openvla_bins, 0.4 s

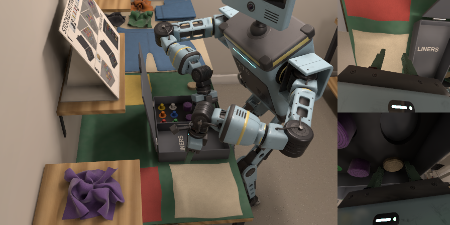R 179 24 1611, 15 95 29, 91 -24 33, 58. L 72 158 1297, -21 72 66, 8 -66 75, 46. Base. Camera 1126, 3 -74 -67

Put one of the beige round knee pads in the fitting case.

128 118 119 128 128 128 135 128 128 128 128 128 128 105 128 128 128
